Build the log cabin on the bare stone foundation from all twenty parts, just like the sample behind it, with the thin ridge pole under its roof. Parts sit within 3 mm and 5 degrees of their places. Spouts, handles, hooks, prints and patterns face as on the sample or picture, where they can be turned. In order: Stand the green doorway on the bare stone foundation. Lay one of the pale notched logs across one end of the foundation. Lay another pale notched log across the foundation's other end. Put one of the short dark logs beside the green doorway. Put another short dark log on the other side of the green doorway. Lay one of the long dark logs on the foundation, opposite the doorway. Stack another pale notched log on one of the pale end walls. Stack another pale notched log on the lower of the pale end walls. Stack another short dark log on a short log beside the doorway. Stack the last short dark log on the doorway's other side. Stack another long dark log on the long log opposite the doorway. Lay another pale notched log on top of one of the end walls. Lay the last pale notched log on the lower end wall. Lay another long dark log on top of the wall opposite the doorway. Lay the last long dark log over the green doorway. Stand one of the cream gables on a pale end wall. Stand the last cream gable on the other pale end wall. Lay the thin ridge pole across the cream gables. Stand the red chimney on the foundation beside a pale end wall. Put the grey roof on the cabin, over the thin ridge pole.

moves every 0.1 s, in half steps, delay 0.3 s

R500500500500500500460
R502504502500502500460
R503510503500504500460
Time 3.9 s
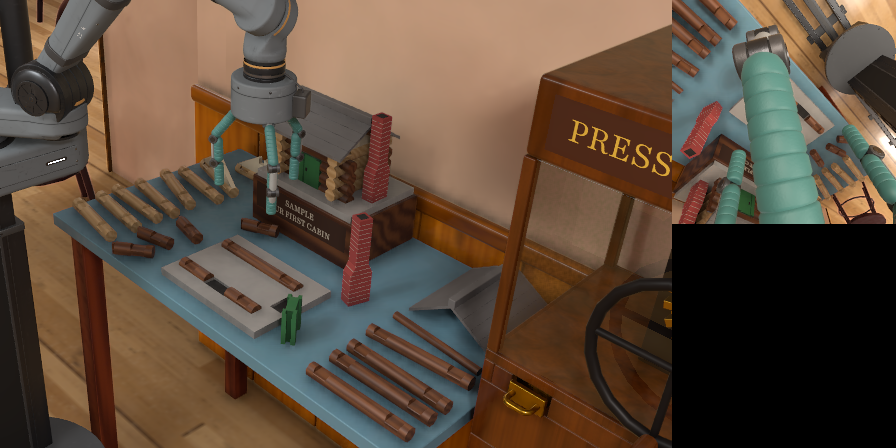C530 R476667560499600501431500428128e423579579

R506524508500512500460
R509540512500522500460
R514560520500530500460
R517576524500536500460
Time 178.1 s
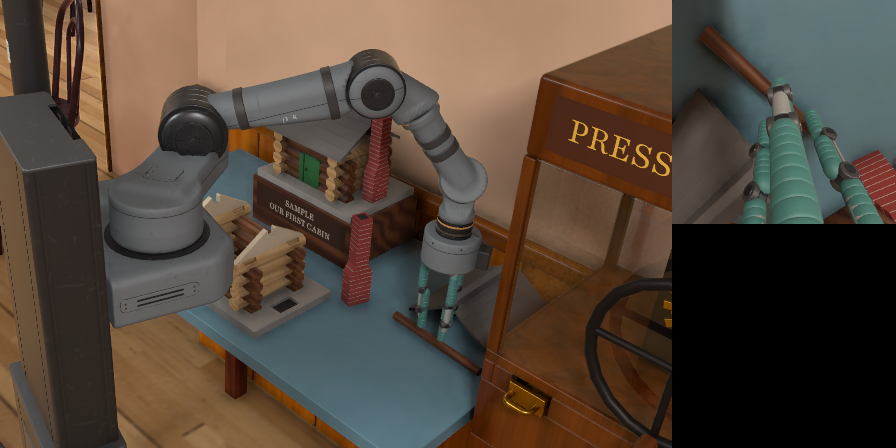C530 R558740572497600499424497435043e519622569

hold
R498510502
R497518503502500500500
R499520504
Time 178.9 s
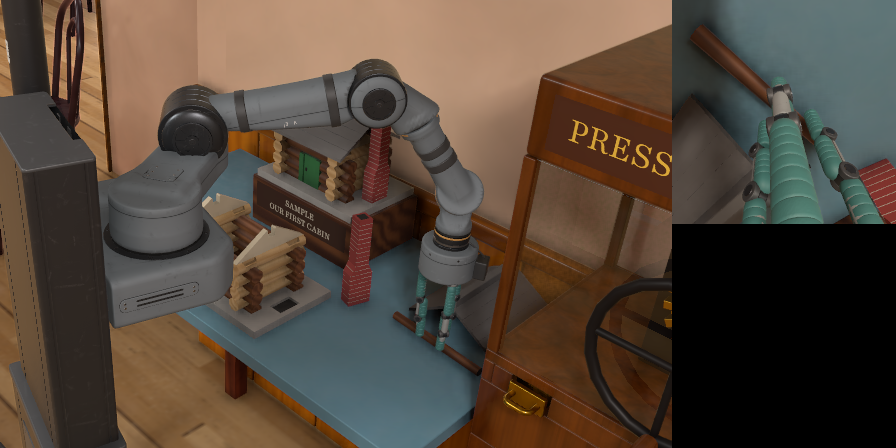C530 R557744573498600500425498434043e520625569

R502510498
R500506498
R500502500
hold
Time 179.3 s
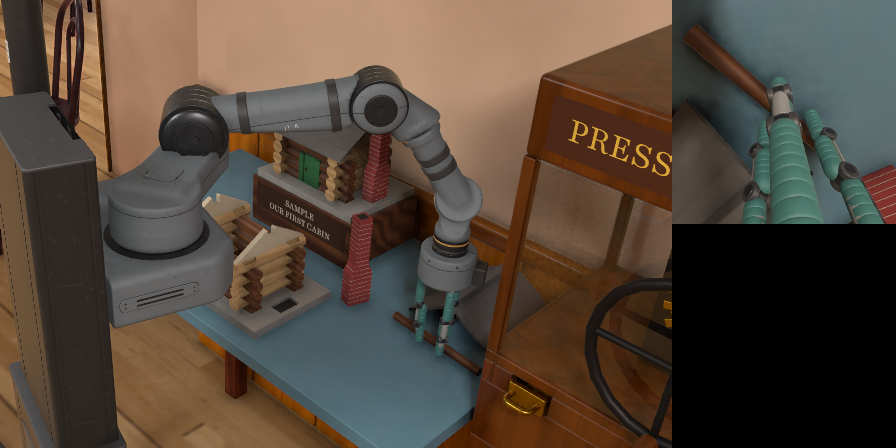C530 R557747573498600500425498434043e521628569

hold
R500500500500500500472
hold
hold
hold
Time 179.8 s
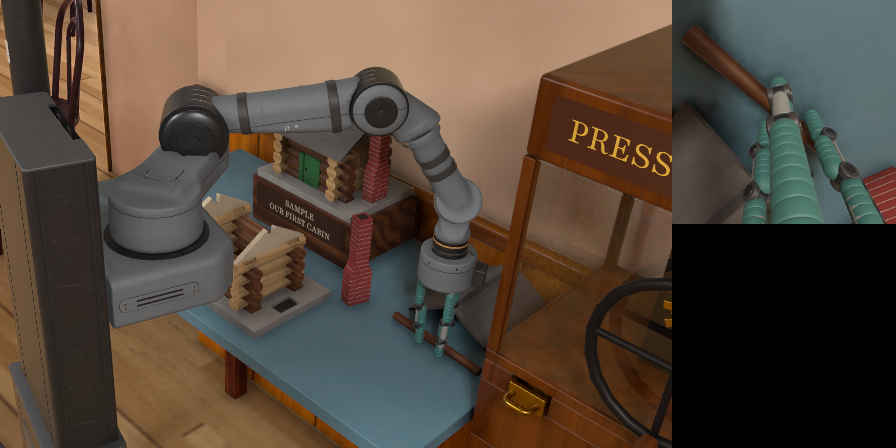C530 R557747573498600500425498434042e521628569

hold
hold
hold
hold
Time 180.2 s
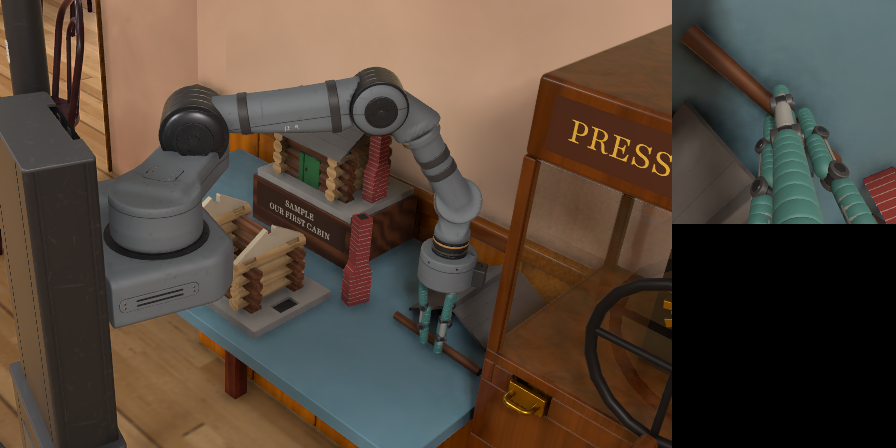C530 R557747573498600500425498434026e521628569

R500498500
R500492500
R498484500
R490468500
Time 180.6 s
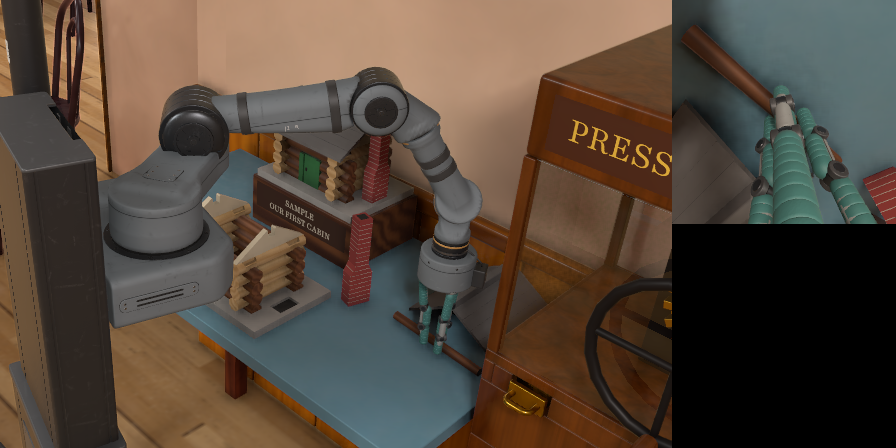C530 R557747573498600500425498434025e521628569

R478452499
R454438502500498500500
R432432503
R419428506
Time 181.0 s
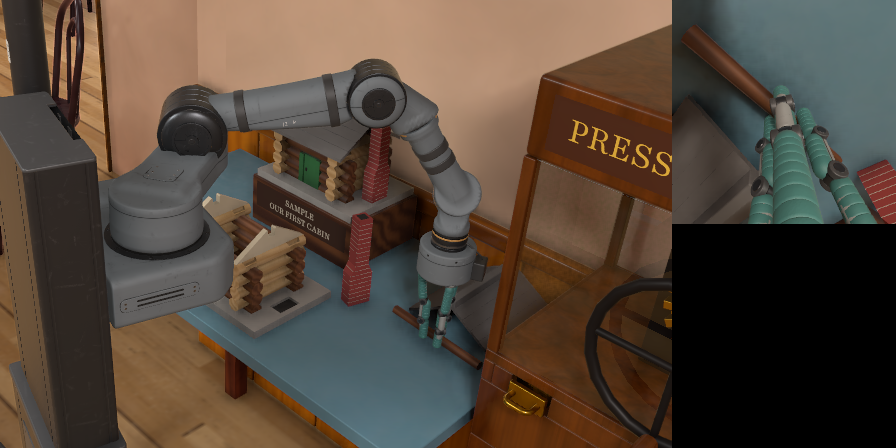C530 R555741572499600500425499434025e518622569

R414426509500498502500
R411426511499498504500
R411428515499498504500
R410430519
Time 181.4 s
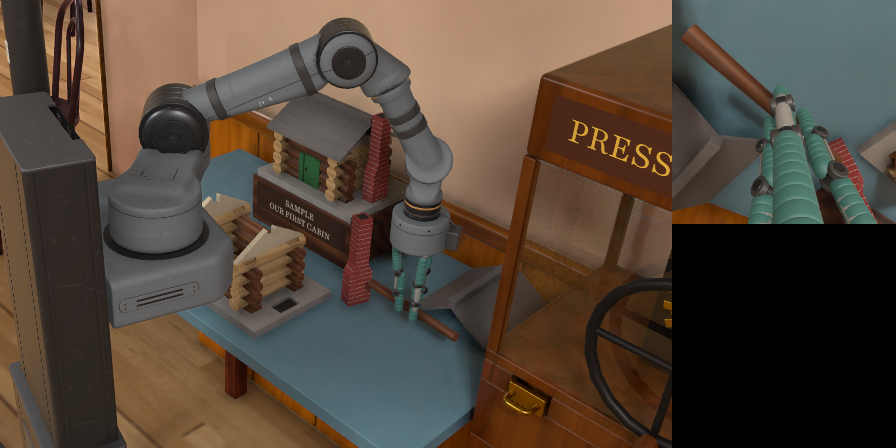C530 R542727573500600500425500434025e507609569

R409430522499498504500
R410432527
R411434531500498502500
R410442537500498502500
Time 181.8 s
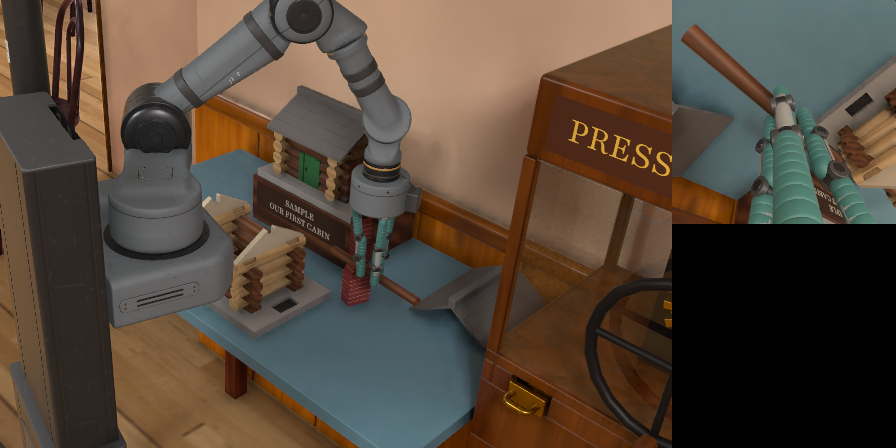C530 R523712577500600500426500432025e489593570

R406454542499498504500e406468506
R404474552500496502500
R403492558
R405504565500498502500
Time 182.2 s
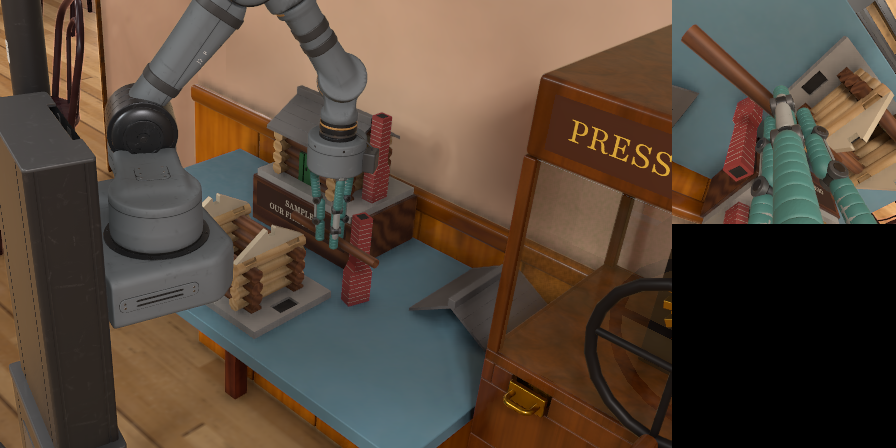C530 R503698583499600500427500431025e468581572

R408508570500498502500
R411512574502496502500
R415514577
R424516575e474506543
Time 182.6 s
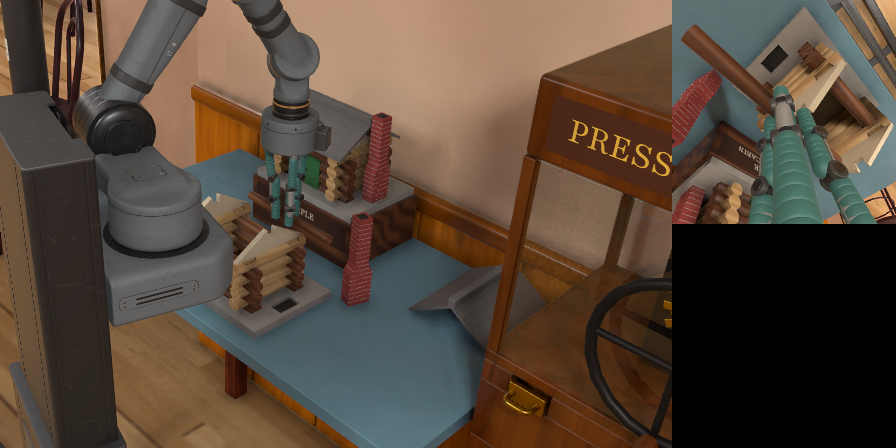C530 R483696596499600499429499430025e452578575

R437520568502498500500e480506543
R461520546
R480516526
R492508508
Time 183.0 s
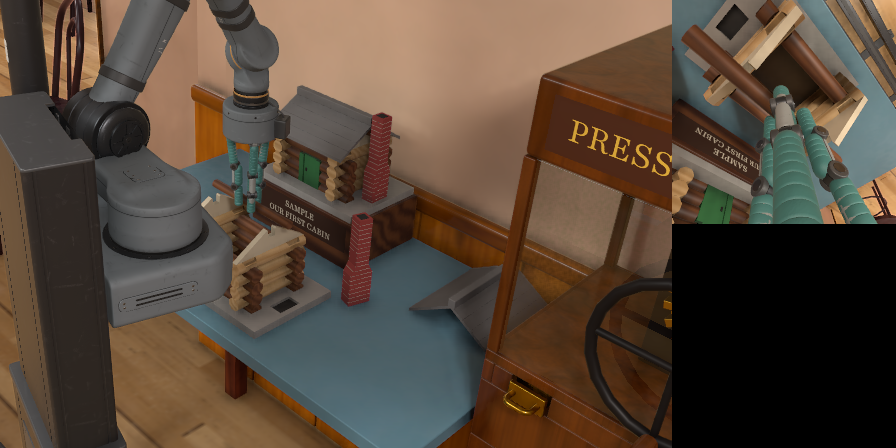C530 R465700612499600499430499429025e443579584

hold
hold
hold
hold
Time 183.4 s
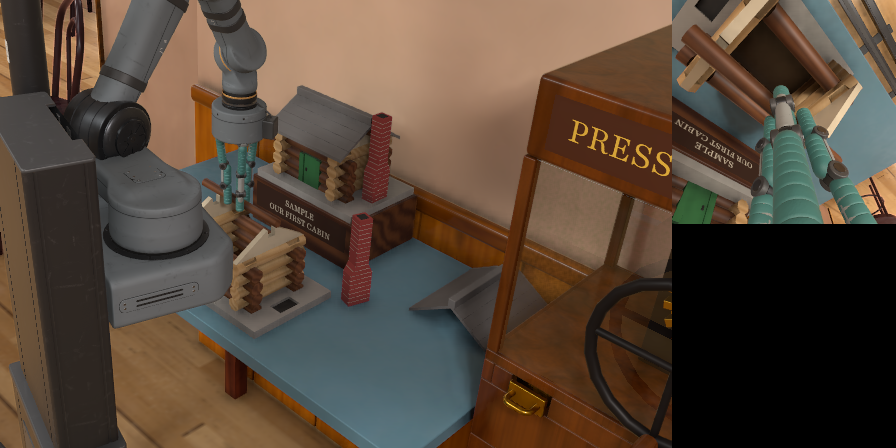C530 R461703617499600500430499428025e441581588

R501502496
R503508495
R503520495498498502500
R500528498
R502528502500500500500
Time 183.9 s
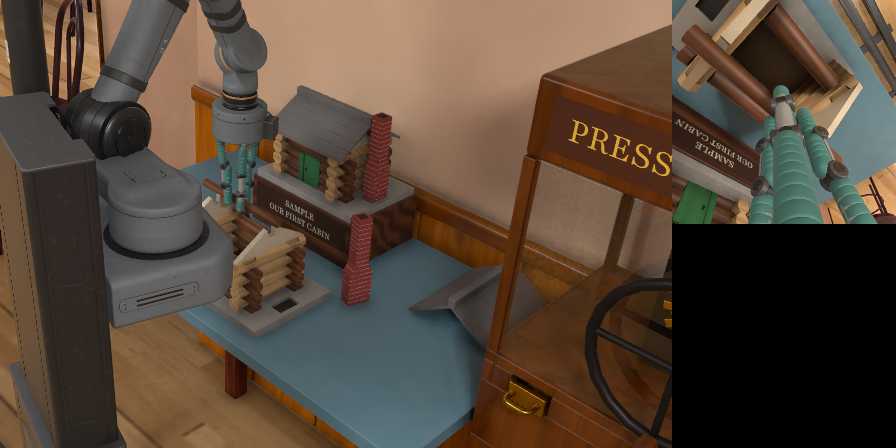C530 R461703616499600500430499428025e442581588

R500522500
R500512498
R500504500
hold
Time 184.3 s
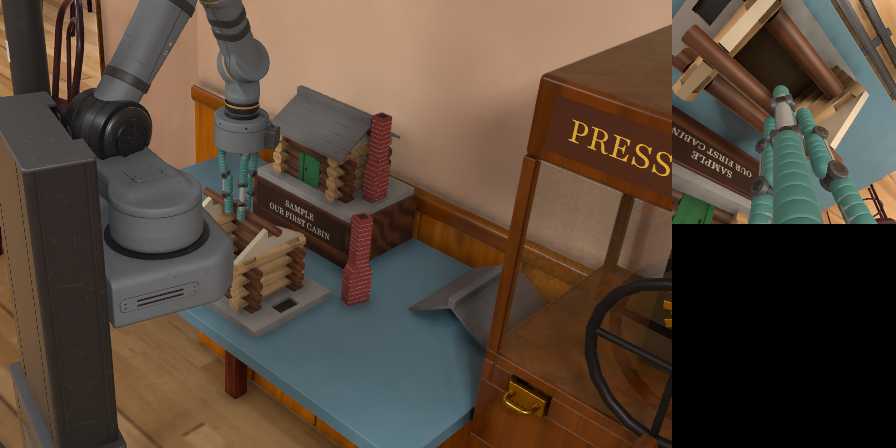C530 R462708616498600499431498428025e444584591

hold
R500500500500500500515
hold
hold
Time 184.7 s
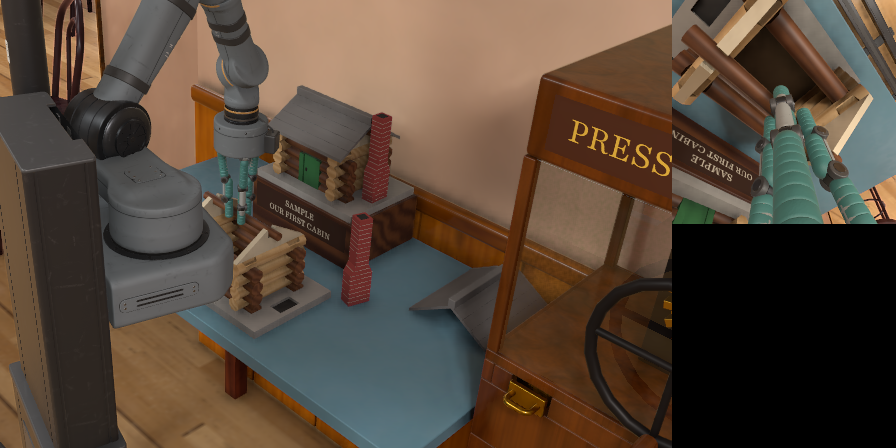C530 R462709616498600499431498428025e445585592

hold
hold
hold
hold
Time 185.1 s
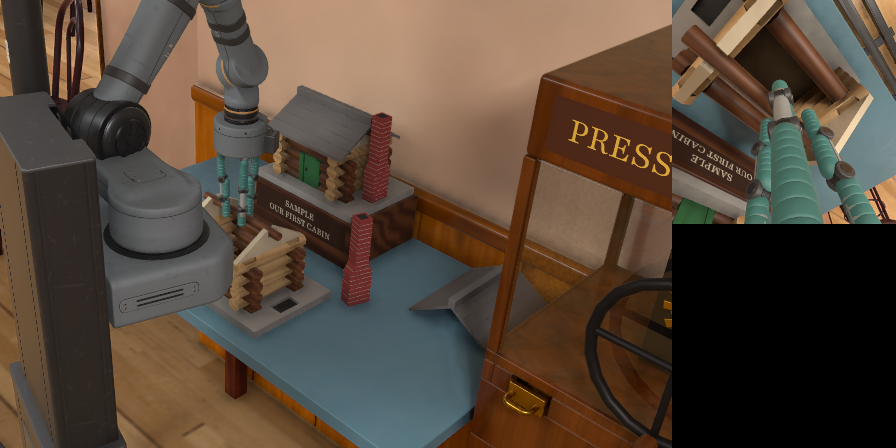C530 R462709616499600499431498428040e445585592

hold
R500494500500500500515
R500484500
R504468499
R515454497500502500500
R543450491500506500500
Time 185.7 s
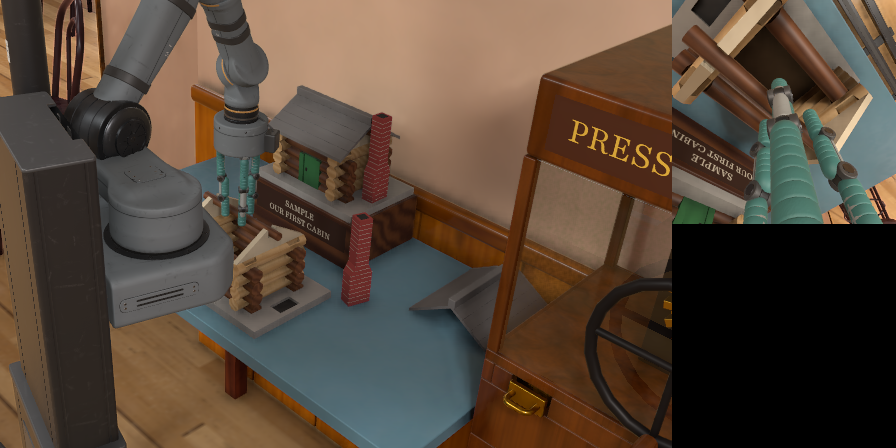C530 R462708616498600499431498428041e445584592

R571456487500510500500
R596464485500514502500
R607470481500516502500
R611476480500516500500
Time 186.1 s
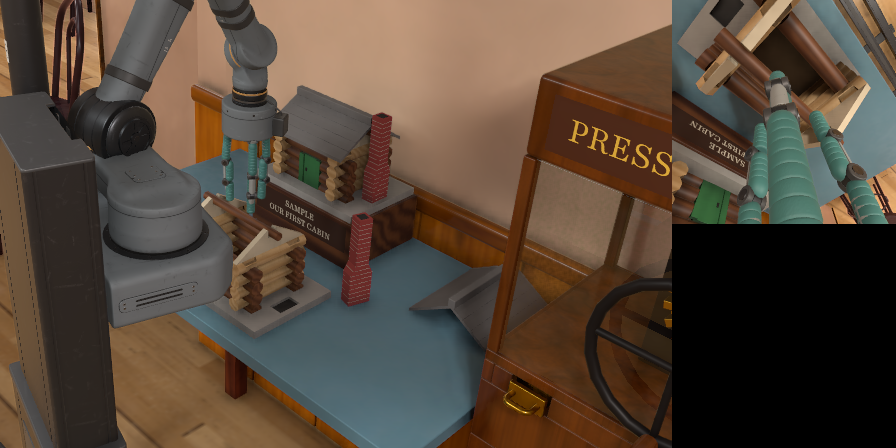C530 R468699615499600499429499430055e444580587

R611482480498516498500
R611490480498516498500
R611498482500516500500
R604506483500514500500
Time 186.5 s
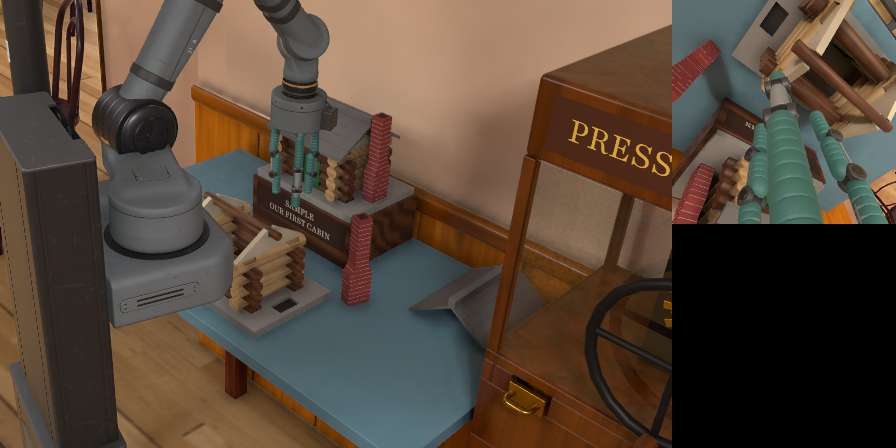C530 R494692610498600499420498440055e459579584

R594514484500512498500
R564516488500510498500
R534514493
R513508499
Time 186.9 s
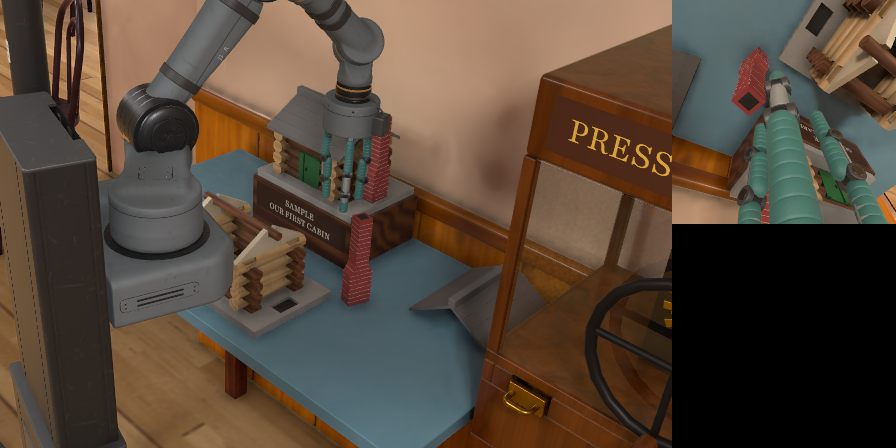C530 R514693607497600499415497448055e472582584

hold
hold
hold
R500510502
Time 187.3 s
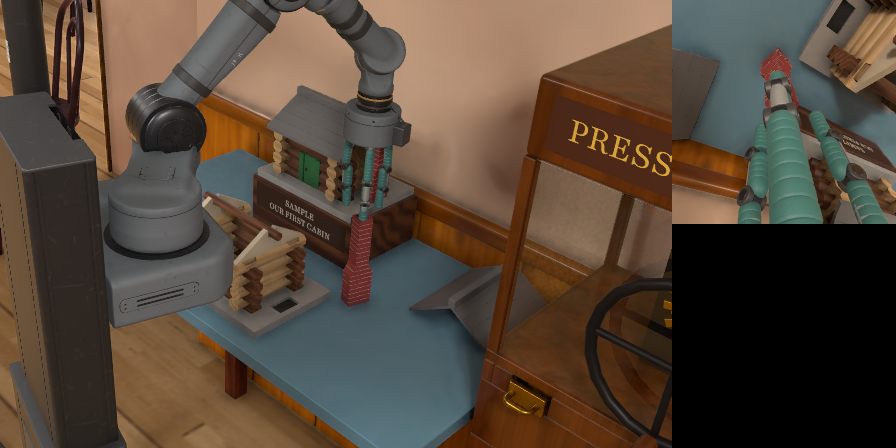C530 R521695606498600499413498451055e480586585

R499518504
R499522504502500498500
R500524500
R500524498
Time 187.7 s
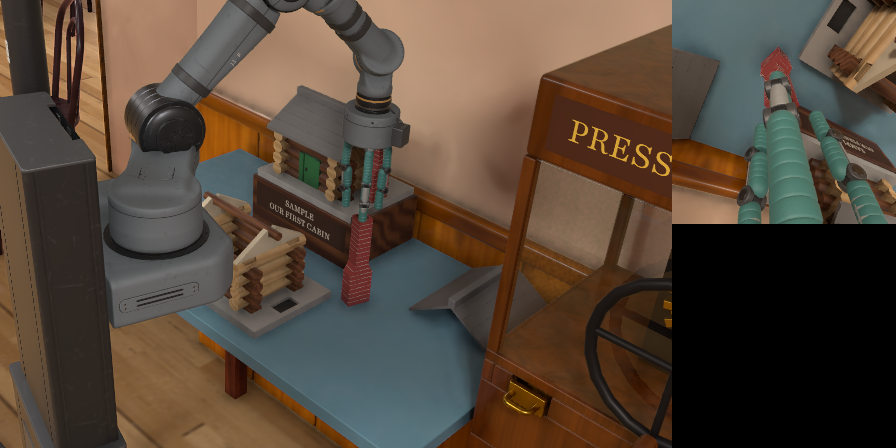C530 R521697606498600500413498451055e480586585

R500524500
R500520502e501516504
R500516502
hold
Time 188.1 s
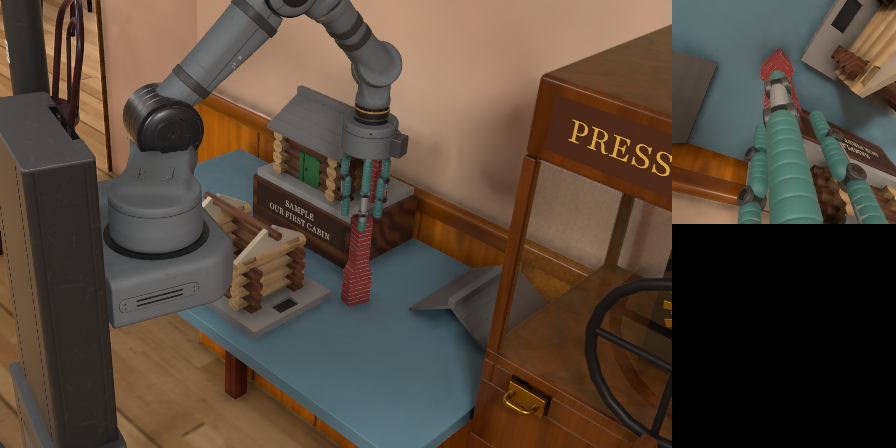C530 R521702606499600501413499451055e482588586

hold
hold
R500500500500500500468
hold
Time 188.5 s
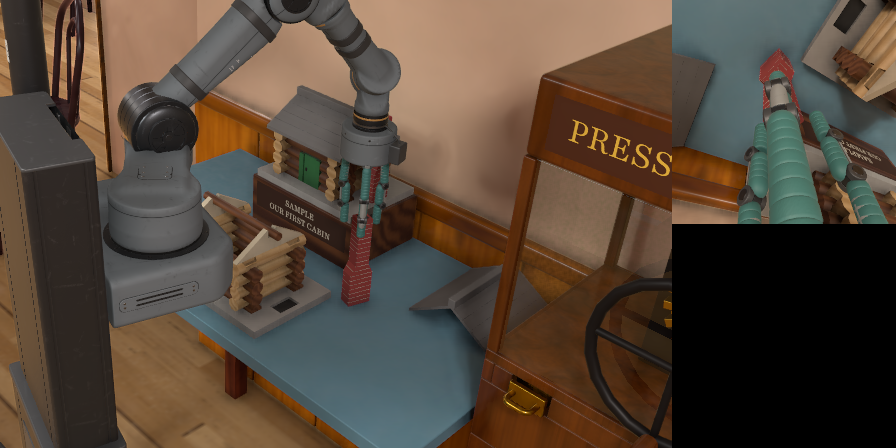C530 R520705606499600501413499451055e482591586

hold
hold
hold
hold
